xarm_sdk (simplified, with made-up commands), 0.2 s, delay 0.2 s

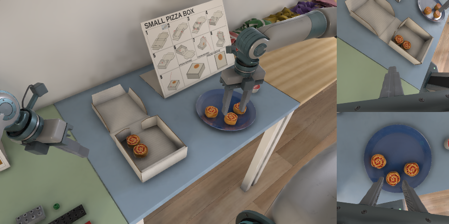R 472 -207 807, 0 0 -100, -30 -95 0, 55. L 527 305 863, 2 -47 -88, -68 -65 34, 0. Base. Camera 71 332 1421, 59 -39 -71, -54 -84 1
right.set_servo_cartesian([471.8, -207.2, 806.6, -179.8, -0.1, -17.4])
right.set_gripper_position(364)
left.set_servo_cartesian([527.2, 305.4, 862.8, 159.2, -19.3, -38.9])
left.set_gripper_position(0)
base.move(0.0, 0.0, 0.0)

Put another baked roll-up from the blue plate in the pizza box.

right.set_servo_cartesian([471.3, -208.0, 775.3, -180.3, 0.2, -18.1])
right.set_gripper_position(391)
left.set_servo_cartesian([527.0, 305.2, 863.0, 159.2, -19.3, -38.9])
left.set_gripper_position(3)
